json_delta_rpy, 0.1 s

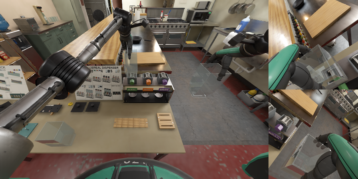R 464 -391 1200, -1 0 -100, 100 0 -1, 95, tips 15 -8 124, 21 105 124, 4 100 126, -13 100 122, -28 105 101. L 672 27 1193, -10 -3 -99, -99 1 10, 94, tips 14 8 124, 21 -102 124, 4 -99 126, -12 -99 123, -28 -105 101. Base. Head 0 45. Camera 88 0 1456, 70 0 -72, 0 -100 0

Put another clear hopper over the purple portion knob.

{"right": {"grip": 0.84}, "left": {"position": {"x": -4.1, "y": -1.9, "z": -1.2}, "rotation": {"roll": 0.7, "pitch": -1.3, "yaw": -0.2}, "grip": 0.83}}
